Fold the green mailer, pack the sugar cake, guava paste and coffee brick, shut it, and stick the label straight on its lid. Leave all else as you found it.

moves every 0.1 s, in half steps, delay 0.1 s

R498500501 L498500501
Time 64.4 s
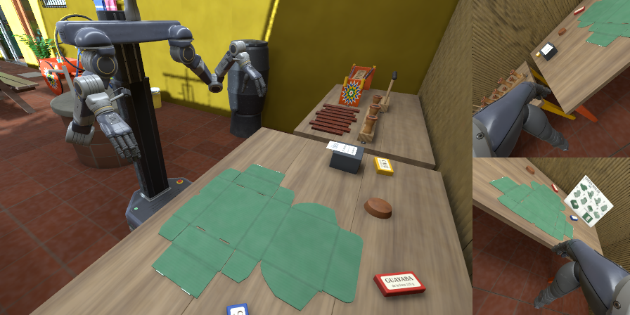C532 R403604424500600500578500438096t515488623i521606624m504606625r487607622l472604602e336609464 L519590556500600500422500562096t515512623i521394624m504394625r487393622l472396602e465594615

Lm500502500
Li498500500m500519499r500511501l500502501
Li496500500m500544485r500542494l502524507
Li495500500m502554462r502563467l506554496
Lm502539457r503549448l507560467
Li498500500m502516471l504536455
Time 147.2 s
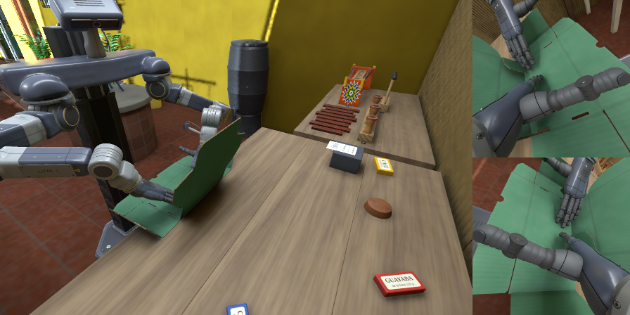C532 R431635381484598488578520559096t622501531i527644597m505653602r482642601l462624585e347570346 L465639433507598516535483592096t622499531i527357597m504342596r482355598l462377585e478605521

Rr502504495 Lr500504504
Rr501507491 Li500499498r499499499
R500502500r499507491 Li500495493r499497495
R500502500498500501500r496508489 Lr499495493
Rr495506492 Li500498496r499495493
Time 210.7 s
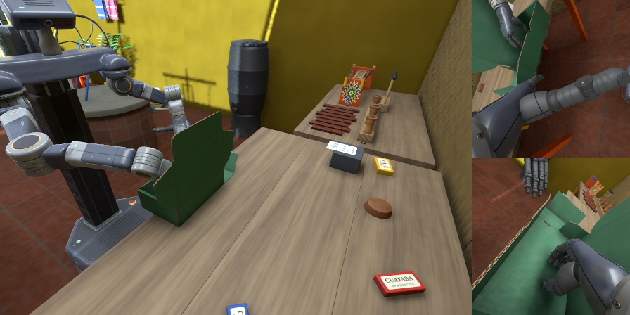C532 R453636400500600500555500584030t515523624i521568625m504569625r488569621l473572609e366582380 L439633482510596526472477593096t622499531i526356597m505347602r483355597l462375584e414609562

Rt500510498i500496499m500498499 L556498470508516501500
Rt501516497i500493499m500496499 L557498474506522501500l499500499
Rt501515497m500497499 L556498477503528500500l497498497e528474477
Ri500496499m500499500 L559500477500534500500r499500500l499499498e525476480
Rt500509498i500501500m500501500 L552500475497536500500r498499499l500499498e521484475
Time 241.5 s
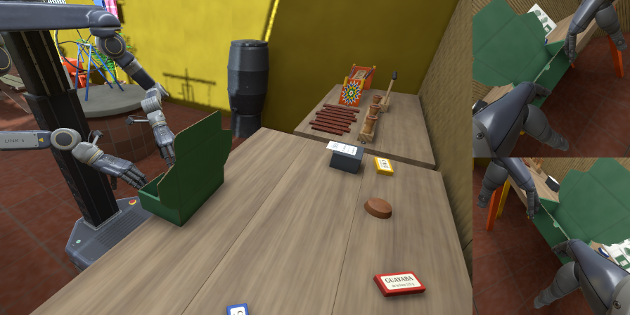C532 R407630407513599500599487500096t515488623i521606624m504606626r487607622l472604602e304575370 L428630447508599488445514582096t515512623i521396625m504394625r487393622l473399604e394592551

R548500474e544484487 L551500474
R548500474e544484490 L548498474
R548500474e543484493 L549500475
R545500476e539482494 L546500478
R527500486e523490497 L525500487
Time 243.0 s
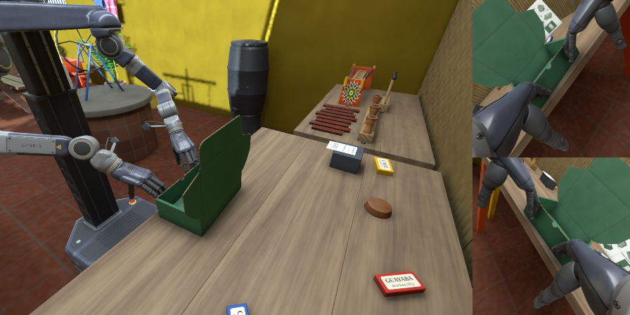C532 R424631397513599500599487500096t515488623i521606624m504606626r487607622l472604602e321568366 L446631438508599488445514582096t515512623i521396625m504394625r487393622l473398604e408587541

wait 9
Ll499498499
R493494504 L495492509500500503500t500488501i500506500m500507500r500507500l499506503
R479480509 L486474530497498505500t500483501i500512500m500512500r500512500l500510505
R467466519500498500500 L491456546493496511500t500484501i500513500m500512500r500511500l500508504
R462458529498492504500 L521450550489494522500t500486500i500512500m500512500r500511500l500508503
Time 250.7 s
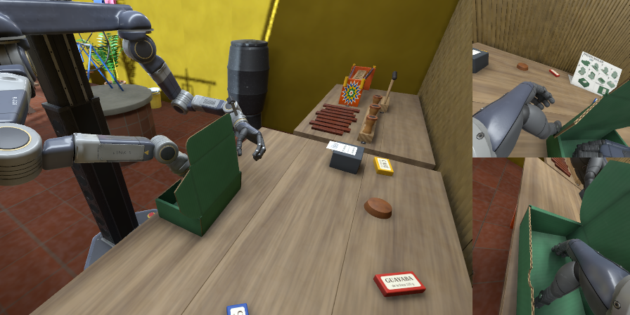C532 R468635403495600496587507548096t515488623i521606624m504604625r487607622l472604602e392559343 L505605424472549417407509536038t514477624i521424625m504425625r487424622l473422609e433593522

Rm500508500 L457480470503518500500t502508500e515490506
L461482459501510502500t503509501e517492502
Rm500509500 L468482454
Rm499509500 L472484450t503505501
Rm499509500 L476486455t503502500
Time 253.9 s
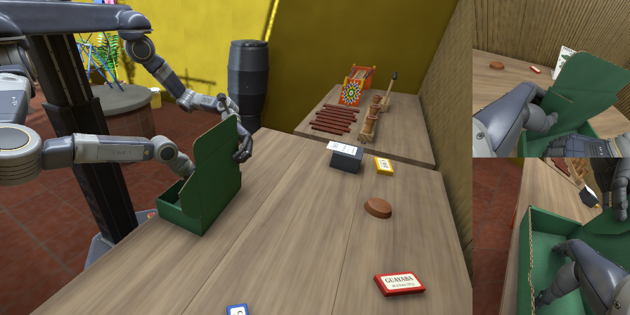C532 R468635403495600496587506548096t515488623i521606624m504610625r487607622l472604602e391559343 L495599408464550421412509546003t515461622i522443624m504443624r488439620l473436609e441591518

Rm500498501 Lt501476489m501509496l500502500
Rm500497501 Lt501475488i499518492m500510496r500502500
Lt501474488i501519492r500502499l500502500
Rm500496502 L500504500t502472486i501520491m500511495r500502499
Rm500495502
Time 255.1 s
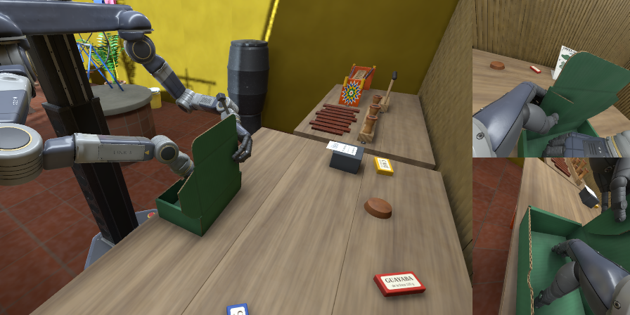C532 R468635403495600496587506548096t515488623i521606624m504608625r487607622l472604602e392559343 L494599408464550421412509546011t516465623i522439625m504439625r488438620l473436609e439591519

L493502501t500520501i500483500m500485500r500487501l500488500e499498506
L493500504t500519501i499484500m500485500l500490500
Rm500493502 L495498504t500514500i499496500m500495500
Rm500492502 L494500502i499502500m500501500
Lt501503500i499504500
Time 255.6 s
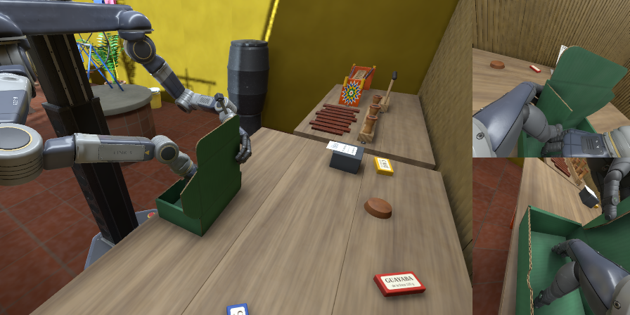C532 R468635403495600496587506548096t515488623i521606624m504608625r487607622l472604602e392559343 L493599409464550421412509546051t515487624i522421625m504422625r488425621l473422609e439591520

Lt501499500
Lt501496500
Rm501491502 Lt501484499i500506499m500503499r499504501l500505500
Lt502467494i500515497m500507498
Lt504456486i500523494m500511497
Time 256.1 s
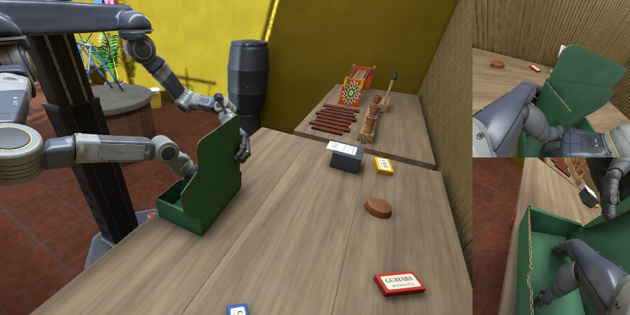C532 R468635403495600496587506549096t515488623i521606624m504608625r487607622l472604602e392559343 L492599409463550421412509546046t515486624i521425625m504425625r488425621l473423609e438591520

Lt502476493i499517496m500507499
Lt500494499i499512498m500508500r500505500l500505500
Rm500490503 Lt498507504i500507499m500505501r500510500l500510500
L500500510t498510505i500505500m500503501r500510500l500510500
L513502531t498509504i500503500r501508500l500508500
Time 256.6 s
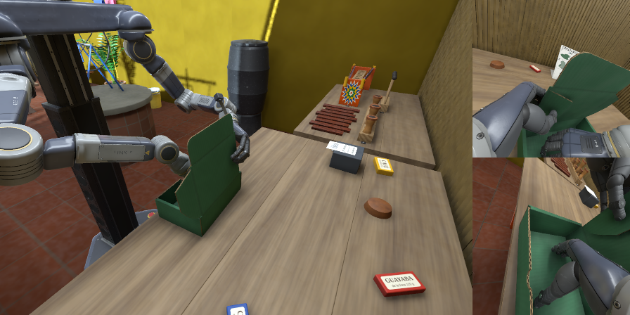C532 R468635403495600496587506548096t515488623i521606624m504607625r487607622l472604602e392559343 L493599409464550421412509546006t516458619i521439624m504437624r487434622l473432609e438591520

L526504554t499506502i500502500r501502499
L536502569i500501500m500502500r500502499l500501500
Rm500489502 L538498572t501500500r500503499l500501500e498490523
L540498574t501507501i500491501m500493501r500491500l499489500e503486523
L537496573503504497500t500513501i500484501m500486501r500489500l500487500e508484522
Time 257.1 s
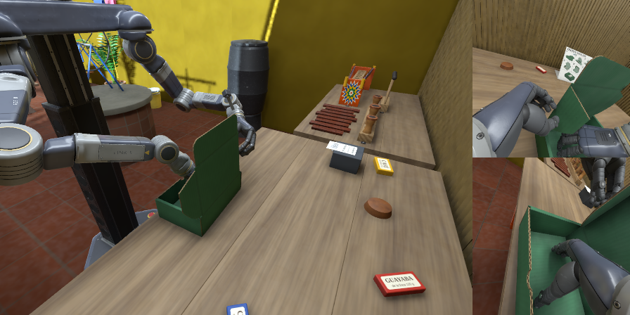C532 R468635403495600496587506549096t515488623i521606624m504607625r487607622l472604602e392559343 L500600423464550421412509546014t515468623i521440624m504439624r487439622l473439609e436591524

L520494553505506496500i500487501r500489500
Rm501490502 L506496521503504497500t500507500r500492500l500492500
Rm501490502 L498500501
hold
hold
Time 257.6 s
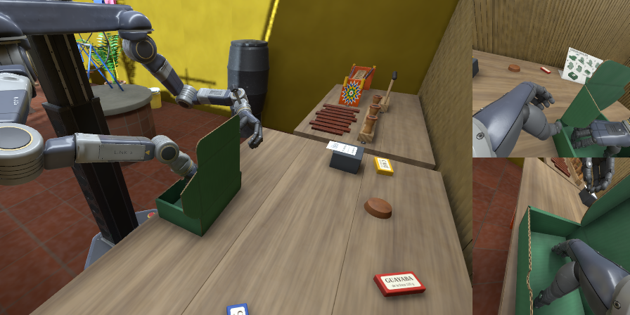C532 R468635403495600496587506549096t515488623i521606624m504607625r487607622l472604602e392559343 L505599434462552424413509549041t515481624i521425626m504425625r487425622l472423610e437588527

R498500501500500500500
Rm501489502
hold
R496500498m500498500
Rm500499500
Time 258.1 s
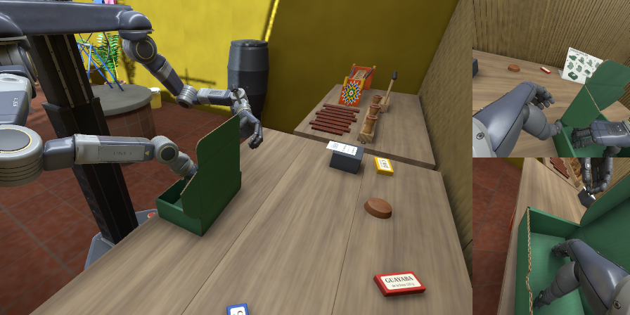C532 R469635403496600497587505549096t515488623i521606624m505599627r487607622l472604602e391559343 L505599434462552424413509549042t515481624i521425626m504425625r487424622l472423610e437588527

R495504497498500504500m500501500 L499498511503504497500
R492512496496500508500m500503500 L503492532511510494500
R489516496496500508500m500503500 L506488549515514490500
Rm499504500 L506488555517518489500
R492516496498500507500m499503500 L504492543514514491500
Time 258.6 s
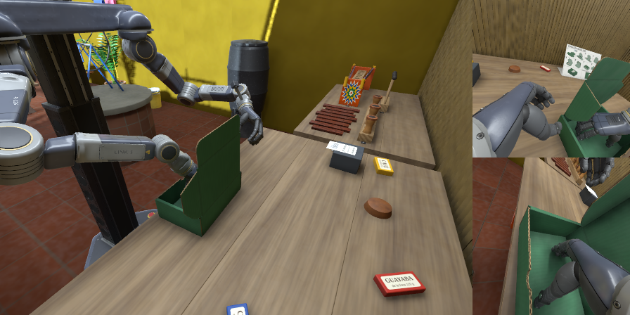C532 R468635403494600496587507549096t515488623i521606624m505603625r487607622l472604602e392559343 L506597442459561432418509557042t515481624i521425626m504425625r487424622l472423610e441583532

R493514498m499503501 L502496522507506496500
Rm500504501
hold
Rm500505501
hold
Rm499506501
L502500499
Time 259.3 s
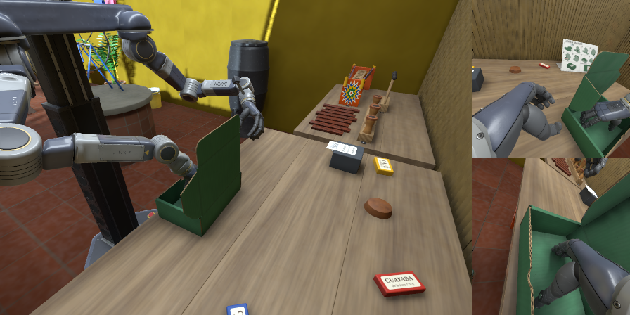C532 R468635403494600496587507549096t515488623i521606624m504604625r487607622l472604602e391559343 L506597447458565437421509561042t515482624i521425626m504425625r487424622l472423610e442582533

Rm499507501
Rm499507500 L503502500
hold
Rm499508500 L500500500
R496512498t500503501i500497501m499501500r500497500l500498501 L498500501502502499500t500503500i500498500m500497500r500498500l500497500
R490484498t500511501i500489501m500490500r500489500l500491504 L488498505509506492500t500511500i500489500m500489500r500489500l500489500
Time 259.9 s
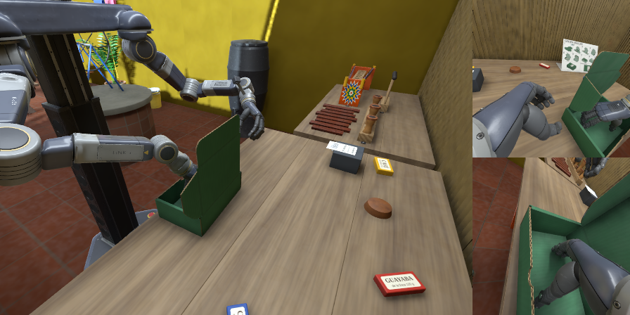C532 R467634403494600496587507549096t515488623i521606624m504604626r487607622l472604602e391559343 L507597447458565437421509561042t515482624i521425626m504425625r487424622l472423610e442582533

R483448496t500511501i500489501r500489500l500492504e500464484 L475496507516510485500t500519500i500481500m500481500r500483500l500483497e495486522
R472416494500502503500t500512500i500489500m500489500r500490499e483452470 L462492510519512479500t500523500i500476499m500476500r500477500l500482494
R456406487502504499500t500511500i500489500m500489500r500489500l501492503e465452464 L456490513522514477500t500520499m500480500
R444412476502508496500t500512500i500489500m500489500r500488500l501485503e446454459 L455492511524514475500i500491498r500490499l500492496
R440422464502512496500t500513500i500489500m500488500r500488500l500484502e433462462 L455494511524516475500i500496499r500494499l499493496
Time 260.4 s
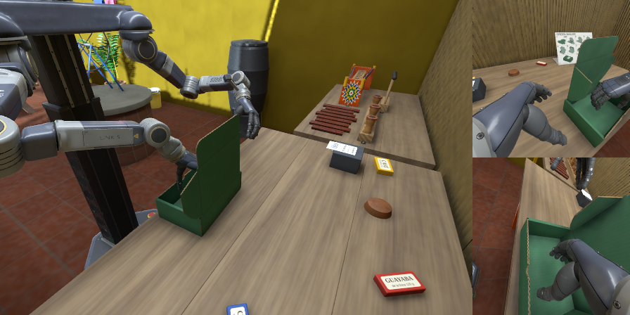C532 R461619401493600496588508547070t515504624i521589626m504590626r488591622l472594607e387550337 L500596450464579451429510569095t515507624i521398625m504398626r487399622l473402606e440579538

R434444448502518496500t500501500i500498500m500496500r500494500l500495500e411476464 L456494513525516477500
R428464435502524496500t500510499i500496499m500497499r500495500l500498500e391486468 L459494513525514477500r500498500
R425476427502526496500t500501500i500497500m500497500l500498500e380488477 L458494511524514475500
R425480424502526496500t500504500i500495500m500495500r500496500e377488489 L455496511524516475500
R437480420507528496500t500510499i500494500m500496500r500498500e376486500 L455496511525516477500
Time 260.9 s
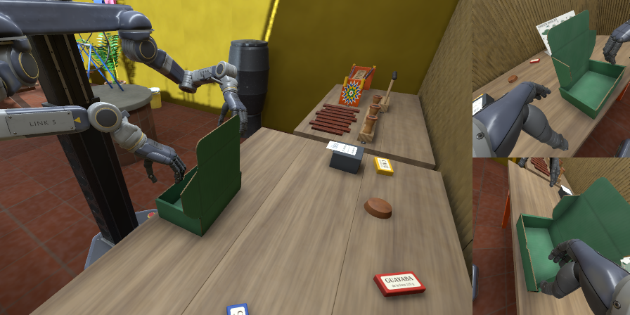C532 R443605386497600499595503530047t515517624i521578625m504580625r488578622l473580609e360544328 L489595454480595476441508581096t515512623i521394624m504394626r487393621l472398604e438574544

R454480416513528497500t502528493i500486497m500493498e390484510 L457498507525516477500
R485486419520526499500t500499500i500501500m500499500 L453506487522520479500
R519490425527522498500i500505501 L451514460519526485500
R540492431532518497500 L457522432514530491500
R546494434532516497500 L460528414509530498500
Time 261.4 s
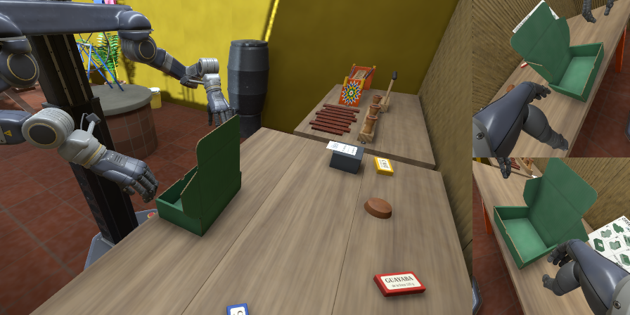C532 R436600364501599515600498505035t515524624i521574625m504575625r488576622l472578609e335542329 L477597452498600500459500591096t515512623i521394624m504394626r487393621l472398604e442569545

R549496437533516496500 L464532405508528501500e573498425
R547496438534516498500 L467532403507526502500e568496419
R547496438534516498500 L473534403504520502500e556500413
R547496438532516497500 L481538404503516500500e545504409
R546498439532516497500 L485542406503512500500e535508410
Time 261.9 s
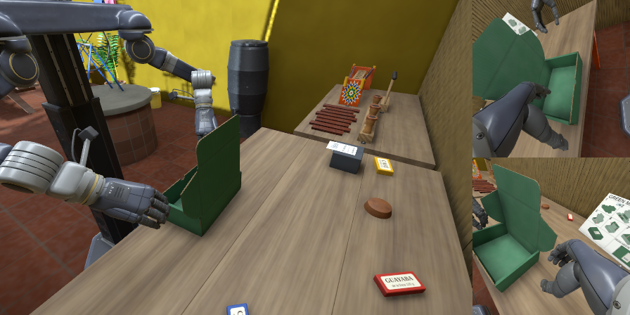C532 R450598347508589545599497489041t515519624i521575626m504575625r488576622l472578609e342552330 L468605426498600508483492598096t515512623i521394624m504394626r487393621l472398603e461569524

R544500446530518496500 L488548409501508502500e521510413
R536504462526524494500 L493564423500506500500e506518428
R529508482521530491500 L497580440e494526445
R526510494517532489500 L499582457e487528462
R526510500515532490500 L500572472
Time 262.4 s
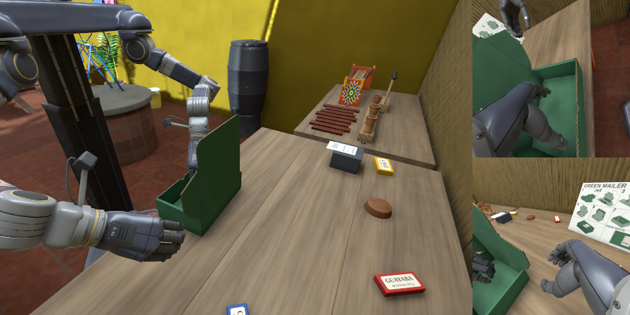C532 R462599335524573564595497468041t515519624i521575626m504575625r488576622l472578609e350560332 L465622403499599511492489599096t515512623i521394624m504394626r487393621l472398603e466572501

R524514501515534493500 L501558486
R524514501516534492500 L502546499
R524512501515532490500e493518511 L501526502
R525514503515530490500e498512507
R530518514514526491500e505512506
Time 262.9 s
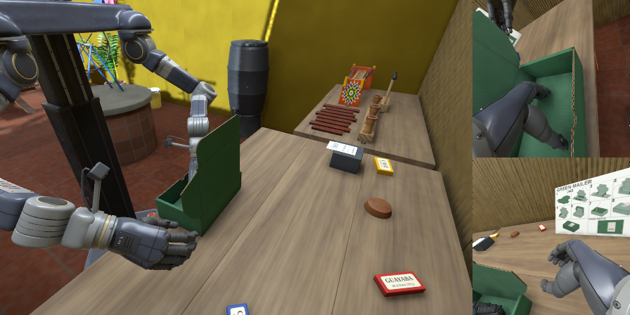C532 R471602335552558562578497438042t515519624i521575626m504575625r488576622l472578609e348568336 L465635398500600508491492599096t515512623i521394624m504395625r487393622l472397603e462577498

R534520532511520494500e513506503 Lm500498501
R532520549508512494500e520502499 Lm500497501
R526518557505502493500e521504501 Lm500496501
R501510548499494493500e496526517 Lm500495501
R474502537495488491500
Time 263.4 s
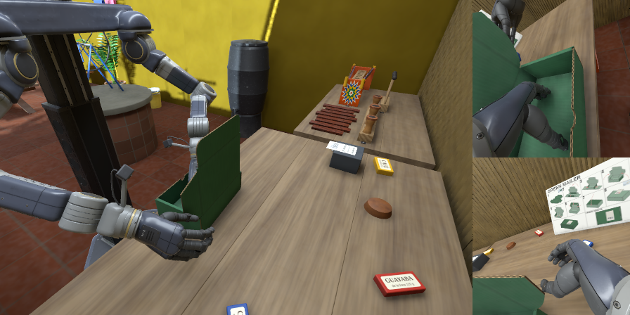C532 R479607344563550560570498428041t515519624i521575626m504575625r488576622l472578609e352569337 L466635398500600507491493599096t515512623i521394624m504396625r487393622l472397603e462578498

R460496533494482492500
R459492536494478492500 Lm499494500
R468490539496474495500
R476488543497474500500t500496501 Lm499493500
R488484549498478501500 L499514506
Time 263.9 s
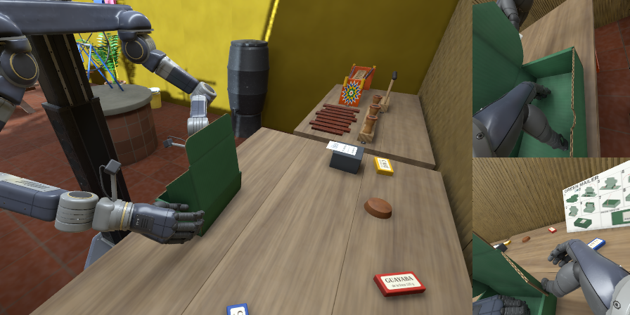C532 R470605355555549568581490442038t515522624i521575626m504575625r488576622l472578609e344581346 L466635398500600507491493599096t515512623i521394624m504396625r487393622l472397603e462578498

R499482555498482501500t501492501e509484485 Lm499492500
R510482556500488500500t503491501e515480480
R520484553e520482481 Lm499492500
R525484549t503495501e525480480 Lm499491500
R524486545t503498500
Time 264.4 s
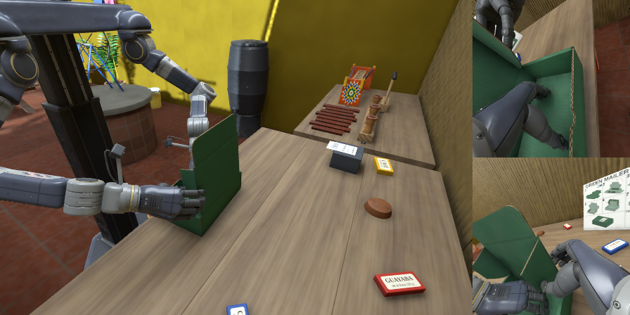C532 R470601368545550574588489454045t514515625i521576626m504576625r488576622l472578609e346577343 L465635399500600507491493599096t515512623i521394624m504395625r487393622l472397603e462578498

R514492530t503501500
Rt502507499i500497499m500498499r500494500l500494500
R501500502t500512499i500494499m500497499 Lm499491500
Rt500512498r500498500
Rt500510498i500494499m500496499r500497499l500498500 Lm498490499
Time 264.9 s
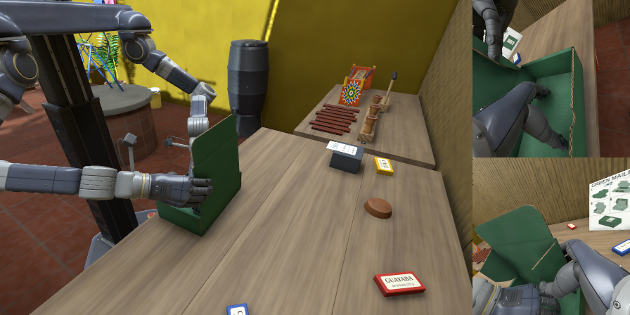C532 R473599375545550574588490454042t515517624i521574625m504575625r487573622l472574609e350574340 L465635399500600507491493599096t515512623i521394624m504395626r487393622l472397603e462578499

Rt500509499i500494500m500496500l500497500
Rt500508499i500493499
Rt500505500m500497500r500499500l501497500
Rt500502500m500497500l501499500 Lm499490498
Rt500500501i500497500 Lm499489498
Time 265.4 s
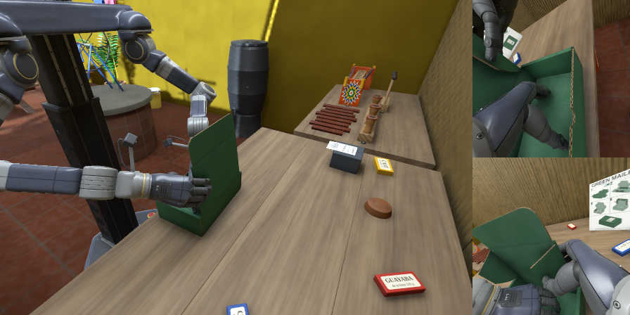C532 R473599375545550574588490453029t514526623i521570625m504571625r487571621l472571609e350574340 L465635399500600507491493599096t515512623i521394624m504395626r487393622l472397603e462578499

R500500500t501507499i500493499m500495499r500499500l500498500
R503502500t501513497i500490498m500493498r500498500
R507504499t501516496i500488498m500491498l500499500
R507504499t501514496i500489497m500492498r500498500l500499500
R504502499t501511497i499489497m500493498r500498500l500499500
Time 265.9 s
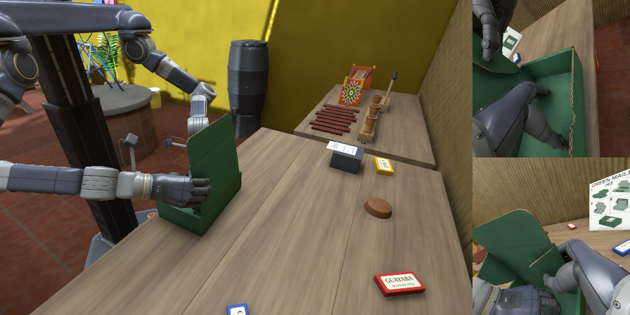C532 R474599374545550574588489453013t515535622i521563624m504564624r487569621l473569609e351574340 L466635399500600507491493599096t515512623i521394624m504392625r487393622l472397603e462578499

R504502499t500510497i499490497m501494498r500497500 Lm499493500
R505500496t500509497i500491498m501494499l500498500 Lm499494500
R505500496t500510497i500491498r500497499 Lm499495500
R506500495t501512496i500490497m500495499r500497499 Lm499496500
R505502496t501514495i499489496m500494498l500498500 Lm499497500
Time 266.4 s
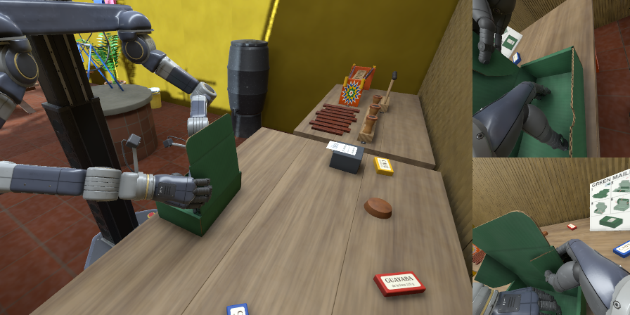C532 R475599374545550574588490453004t515539622i521558624m505559623r487566621l473567609e352574340 L466635399500600507491493599096t515512623i521394624m504390625r487393622l472397603e462578498

R506502498t501516494i499488496m500493498 Lm499498501
Rt500517493i499487495r500499500l500498500 Lm499499501
R503502497t500518493i499486495m500493498r500499500l500498500
Rt501520492i499485494m500492497r500499500 Lm500500501
Rt501522491i499484494r500498500l500498499
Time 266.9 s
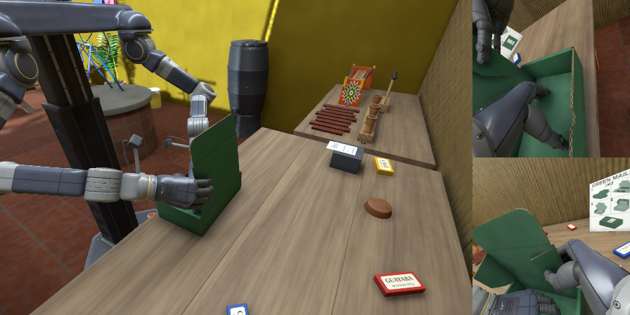C532 R477599373545549574588490453003t515539622i521557624m504557624r487563620l473564609e353575340 L465635398500600507491493599096t515512623i521394624m503390625r487393622l472397603e462578498

Rt501523490i500483493m500491496l500498499 Lm500501501
Rt501524489i500482492m500490496r500498500
Rt501525488i499481491r500498500 Lm500502501
Rt501527487i498480491m501489495r500498500 Lm500502501
Lm500503501
Rt502528486i500479491r500498500
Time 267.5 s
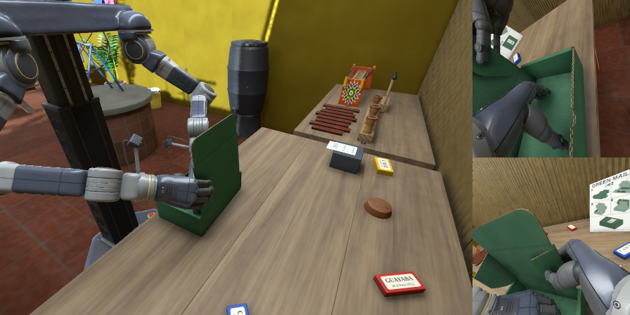C532 R477599373545550574588490453002t516539623i524556625m504556624r488560620l472562608e353575340 L466635398500600507491493599096t515512623i521394624m504391625r487393622l472397603e462578498

Rt501531484i492482491r500497499 Lm500503501
Lm500503502
Rt502532483i497479489m501489494r501498500 Lm500504502
Rt502533482i495478489m501488494l500499500
Rt503534482r500497499 Lm500505502
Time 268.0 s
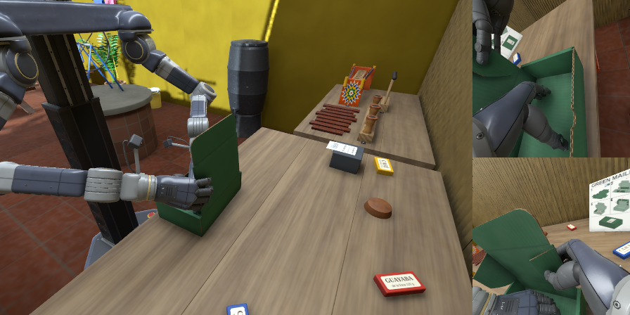C532 R477599373545549574588490453002t515539623i523556625m504556624r488558620l472562608e353574340 L466635398500600507491493599096t515512623i521394624m504391625r487393622l472397603e462578498

hold
Lm501506502
R500504503
Lm501506502
Lm501507502
hold
Rt502527487i498481491m500490495
Rt500511496i499493497m500496498r500499500 Lm500508502
R498504504t500499500i501501500m500501500r500501500l500501500
R494504505t500498500i503502500m500502500r500502500l500502500
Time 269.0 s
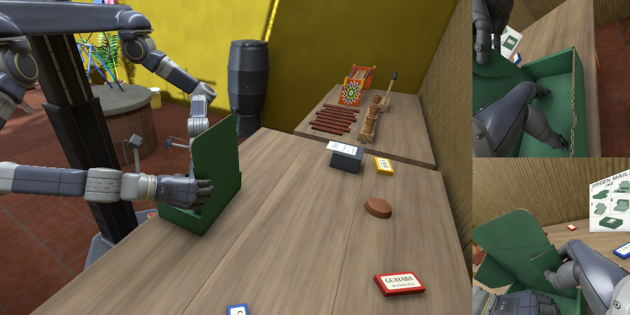C532 R477599373545549574588489453003t515538623i519557625m505557625r487557620l472561608e353575340 L466635398500600507491493599096t515512623i521394624m504392625r487393622l472397603e462578498

R494504505t500497500i501503500m500503500r500503500l500504500 Lm500508503
R495502507t499496500i501503500m500503500r500504500l500505500
R494502508t499488500i500511500m500511500r500507500l500511501 Lm500508503
R494500505t500481501i500518500m499518500r500514500l500513501 Lm501509502
R494500505t500481500i499517499m499517499r501514500
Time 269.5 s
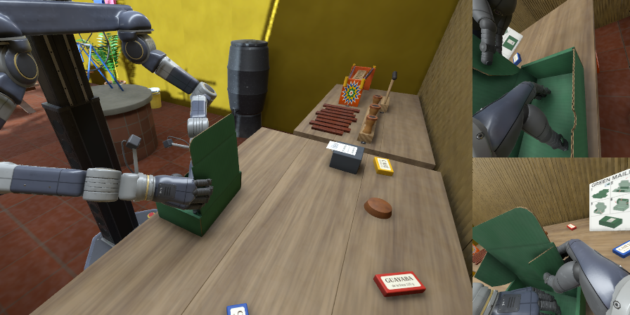C532 R475599374545550574588490453025t514527623i522567625m505567625r487566621l472571609e351575341 L466635398500600507491493599096t515512623i521394624m504393626r487393622l472397603e462578498

R495500504t501486500i499506500m499506500r501515500
R495500504i499499501m500498501r500504501
Ri500496501r500498501
Rt500501500m500498500
R498500501t500503500i500497499r500498500l500499500
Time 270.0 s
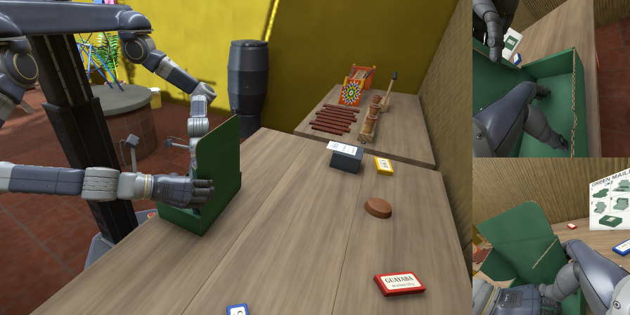C532 R474599375545550574588490453051t515510624i521577626m504576626r488577622l472578609e351575341 L466635398500600507491493599096t515512623i521394624m504393625r487393622l472397603e462578498

Rt501521498i500490498m500495498r500493500l500495500 Lm500509502
Rt502536493i499482496m500491498
Rt503542488i499478494m500488497
Rt502519495i499487497m500495499
Rt500502501i500489498m500493500r500493500l500493500
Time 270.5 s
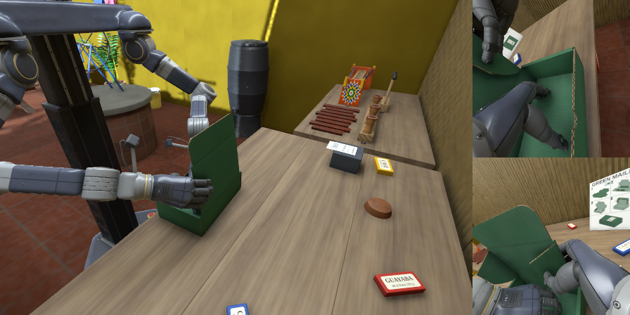C532 R474600375545550574588490454005t517544617i520564623m504566623r488570622l472573609e351575341 L466635398500600506491494599096t515512623i521394624m504393625r487393622l472397603e462578498

Rt498492504i500494500m500496501r500491500l500490500 Lm500510501
R491500489t498489504i500496500m500498501r500491500l500491500
R478502467m500498500l500493500
R467502444t499495502i500499500r500499499l500499500e468510511 Lm500510502
R463500432t500498501m500499501r500499499l500498499e468506511
